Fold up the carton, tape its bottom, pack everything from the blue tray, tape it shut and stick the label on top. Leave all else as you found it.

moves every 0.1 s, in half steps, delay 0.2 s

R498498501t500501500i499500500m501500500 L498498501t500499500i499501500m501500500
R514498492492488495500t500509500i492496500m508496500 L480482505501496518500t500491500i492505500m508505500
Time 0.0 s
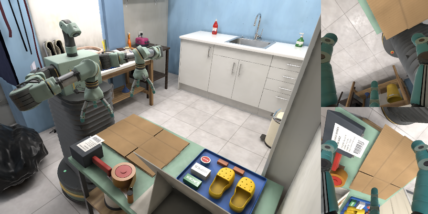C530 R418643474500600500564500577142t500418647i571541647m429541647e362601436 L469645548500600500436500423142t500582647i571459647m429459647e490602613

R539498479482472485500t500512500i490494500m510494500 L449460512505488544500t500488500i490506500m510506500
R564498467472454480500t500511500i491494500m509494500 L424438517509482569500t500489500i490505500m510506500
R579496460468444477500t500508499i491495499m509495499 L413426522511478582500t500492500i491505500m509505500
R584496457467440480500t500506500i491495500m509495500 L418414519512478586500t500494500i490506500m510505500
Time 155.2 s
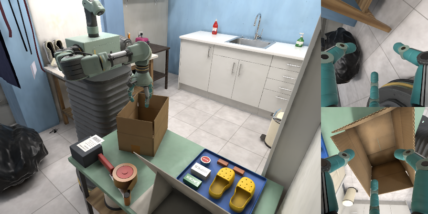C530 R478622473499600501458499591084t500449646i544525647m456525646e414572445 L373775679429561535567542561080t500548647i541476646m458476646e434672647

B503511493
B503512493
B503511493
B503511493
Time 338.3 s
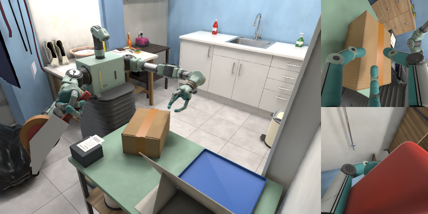C530 R430579377532469411446416510022t500502637i487489591m533480584e366642460 L516643494437545438468411468040t500528647i524486647m475486647e516628590

R429524470441516605500e399470514
R453550479449508610500t500505497e410468516
R477582488460498612500t500504498e420460517
R494608494471490612500
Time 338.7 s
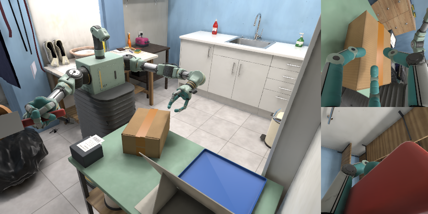C530 R413578368538454420495412548021t500501637i487489591m533480584e347638461 L516643494437545437468411468040t500528647i524486647m475486647e516628591

R505628501483482605500
R508640509494478599500e462450511 Le496500493
R507652516505476590500e479466508 Le496500493
R511660522512474586500t500504498e494478501 Le496500493
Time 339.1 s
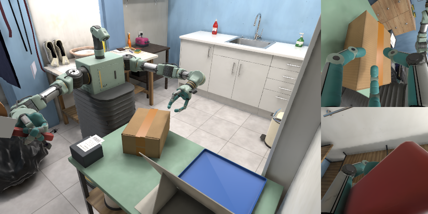C530 R412594366564469430540435565021t500501637i487489591m533480583e335631464 L516643494437545437468411468040t500528647i524486647m475486647e516627591

R512664528520474584500
R513644534522474573500
R515634545525474566500
R517630555529474564500t500503498
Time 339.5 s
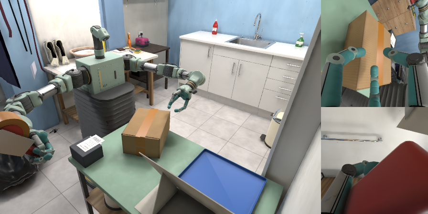C530 R414621369580506440556456570022t500502637i487489591m533480583e331626465 L516643494437545437468411468040t500528647i524486647m475486647e516628591

R517626564532474562500
R518622573535474563500t500502499
R520614584538474561500i514513431m452528435
R525604597542474563500i517515429
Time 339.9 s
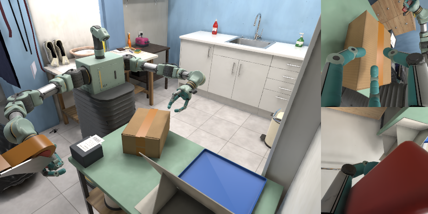C530 R416645378578544456560466573022t500502636i487489591m533480583e333624464 L516643494436545437468411468040t500528647i524486647m475486647e516627590

R530588610545474564500t500503499i522518427
R537570620547476567500i527520426e598462481
R545546631545480568500t500503498i528521428e610452486
R552524639544484569500i529521430e623444492
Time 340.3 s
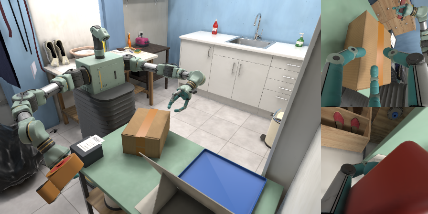C530 R420665393562576481560470574022t500502636i487489591m533480583e342621462 L516643494437545438468411468040t500528647i524486647m475486647e516627590

R559496642538490568500t500505497
R563474642533494567500
R568454639523498563500t500504498m451527436
R566446631518500557500
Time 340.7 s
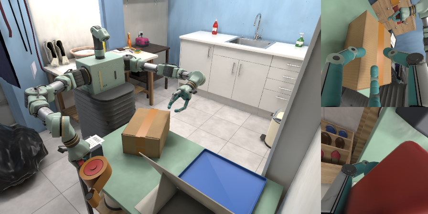C530 R426673415528596509564475573021t500501636i487489591m533480583e359613460 L516643494436545437468411468040t500528647i524486647m475486647e516628590

R549454594509500539500
hold
R508488521
R500494507500500500500m451527436
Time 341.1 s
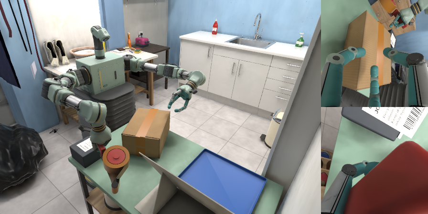C530 R435666436495598521570489570022t500502636i487490591m533481583e379603463 L516643494436545437468411468040t500528647i524486647m475486647e516628590

R500496504498500497500
hold
R502494503495500496500t500503498i530520430
R500494504495500496500t500502500
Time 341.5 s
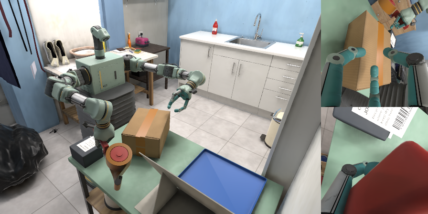C530 R436666438491597522571490570022t500502636i487490591m533481583e381602464 L516643494436545438468411468040t500528647i524486647m475486647e516628590

hold
R499494503t500501500m452528436
hold
hold
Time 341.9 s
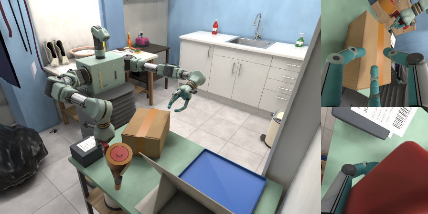C530 R436666438493597521570490570022t500502636i487490591m533481583e381602464 L516643494436545437468411468040t500528647i524486647m475486647e516628590

R500492504496500498500
R501492506
Rt500504498
R500492504t500503498
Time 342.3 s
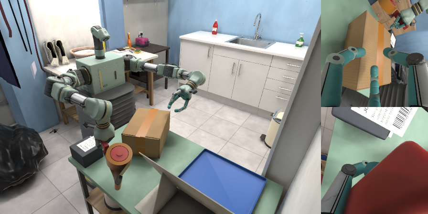C530 R436666438493597521570490570021t500501637i487490591m533481583e380602464 L516643494436545437468411468040t500528647i524486647m475486647e516628590

hold
hold
R506514499496500498500
R513536495t500503498
R519554493495500499500t500503499
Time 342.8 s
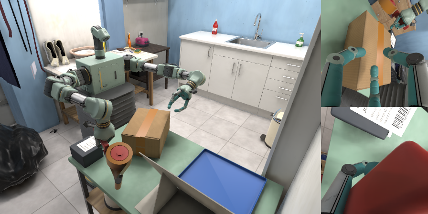C530 R436665438493598521570490570021t500501636i487490591m533481583e380602464 L516643494436545437468411468040t500528647i524486647m475486647e516628590

R523558491
R522558489t500503499
R519558489493500497500t500503498
R520560490
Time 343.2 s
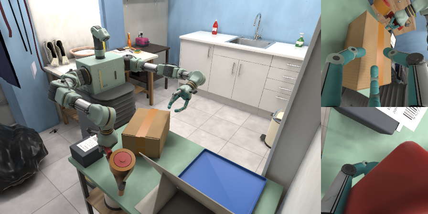C530 R440675437493598520570491570021t500501636i487490591m533481583e384606463 L516643494437545437468411468040t500528647i524486647m475486647e516628590

R518556492t500503498
R513538495t500502500m452529436
Rt500502500
R503500501
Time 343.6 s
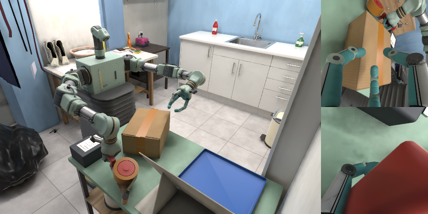C530 R443685435493598519570491571022t500502635i487490591m533481583e389613463 L516643494437545437468411468040t500528647i524486647m475486647e516628590

hold
hold
hold
R499496503498500501500t500494502i505507438m479513444
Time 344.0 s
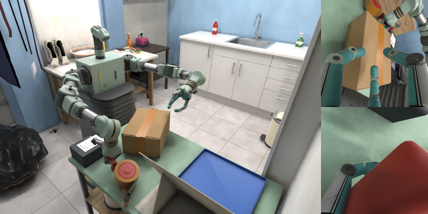C530 R444687434493598519570491571022t500502636i487490591m533481583e390615463 L516643494437545437468411468040t500528647i524486647m475486647e516628591

Rt500485508i487495462m499501479
Rt500451515i487494510m491505525
Rt500435511i522513551m456526563
Rt500438501i581545553m401557563
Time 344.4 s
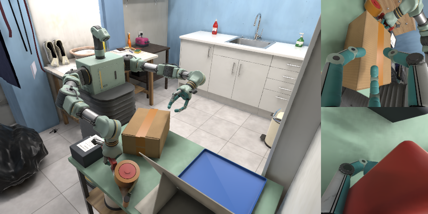C530 R444687434492598519570492571030t500491642i481489594m533479584e391616464 L516643494436545437468411468040t500528647i524486647m475486647e516628590

Rt500462496i591550533
Rt500480494m425547512
Ri532518493m465523494
Rt500496498m477516490
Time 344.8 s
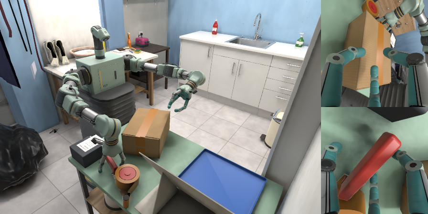C530 R444686434493598518570492571111t500423649i551530653m452526653e390615463 L516643494436545437468411468040t500528647i524486647m475486647e516628590

Rt500501500m486509493 Lt500498500i499501500m501501500
R498482504t500510500i494496499m504498498 L475480513499508510500t500498499i498501499m503502499
R498458504t500515500i490494500m514492502 L440454524497518527500t500489496i487507495m513508495
R499436503t500513500i491494500m515491503 L407430535498526543500t500497500i496502500m504502500
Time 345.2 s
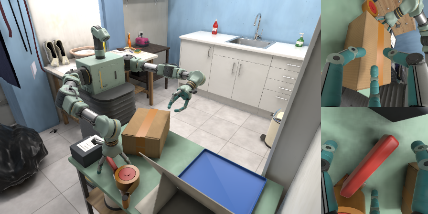C530 R444687434493598518570492571142t500419647i570541647m424544644e390615463 L516643494436545438468411468039t500527647i524486647m476486647e516628590

R500424504t500508500i491494500m512492501 L390418542497530550500t500491497i489506496m511506496
R501422506500498500500t500504500i491494500m511493501 L388414546497534553500t500484493i481511489m520511489
R503424505501496497500t500504500i491495500m510494500 L392412550497536553500t500502501i503498501m497498501
R504424507t500504500i491495500m510494500 L398410556497540553500i509495505
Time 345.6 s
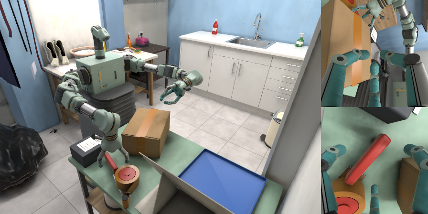C530 R444678434493598518570492571116t500434647i557533647m442534647e390611464 L501632499420528447485405473019t500518644i514492644m486492644e517630592

R506426506501496497500t500506500i490495500m510494500 L406408565498542552500t500512505
R516432511502488492500t500507500i490495500m510494500 L414408574500546551500
R532444518503478482500t500508500i490494500m510494500 L422406584500548551500
R546456526505468474500t500509500i490494500m510494500 L428408590500550551500
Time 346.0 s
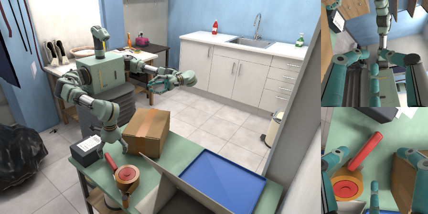C530 R445666434494598519569491572094t500440647i546527647m454526647e391604466 L484616508406501466508403475027t500522646i518489646m482489646e516636592

R552462529505462469500t500509500i490494500m510494500 L433408595501552548500m499500501
R554466528502458468500t500508500i489494500m511494500 L441410600501556548500
R554468528501456467500t500511500i489494500m511494500 L448410605504558549500
R552468529498456466500t500512500i489493500m511494500 L448412605506560553500
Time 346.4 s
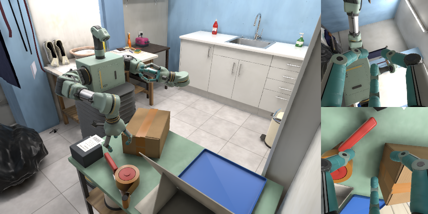C530 R452658438504598521553480583070t500451647i535520647m465520647e392602467 L472600523404474494527409469030t500523646i519489647m480488646e515643591

R552468529498454466500t500512500i489493500m511494500 L442412602511562554500e470558481
R549468527495454468500t500513500i489493500m511494500 L423424574519552552500
R545470525492454467500t500513500i489494500m511493500 L398440532529536545500
R543472521491454468500t500513499i494497499m505497499 L381468484537512534500
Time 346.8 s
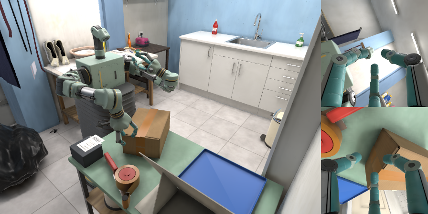C530 R462653442517596524525473593041t500465647i522512647m478513647e392601467 L464585541419447523539420455030t500523646i519489647m480489647e511651588

R540472520489454469500t500513499i495497499m505497499 L376494448539494519500
R537472520487454470500t500503500i497498499 L382520426537478504500
R535474519483454471500t500507496i486492493m514492493 L391538418533468492500e483516487
R534476517481454472500t500503500i499500500m501499500 L398554414528464484500e490506492
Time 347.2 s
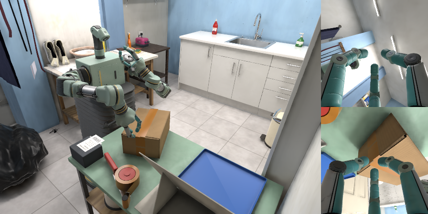C530 R469649445527593525494476597017t500481646i514508647m486508646e393601467 L445579538432429517548439438030t500523646i519489647m480489647e504661583

R531476517481454472500t500503501 L402564414526460477500
R530478515479454473500m495503503 L409574414523458472500
R526480512477454474500t500501499i498499499m502499499 L416582417521458469500
R522482510474456476500t500512494i485491491m516491491 L424592419517456466500
